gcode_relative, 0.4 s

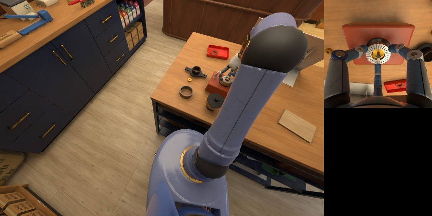R 518 -150 108, 0 0 -100, 80 60 0, 52, tips 0 -34 146, 30 17 146, -29 16 146. Base. Head 8 62. Camera 4 160 627, 47 6 -88, 14 -99 0

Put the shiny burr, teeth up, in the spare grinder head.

G91 G1 X2.5 Y-0.8 Z-3.7 A0.0 B0.0 C0.0 S37.3
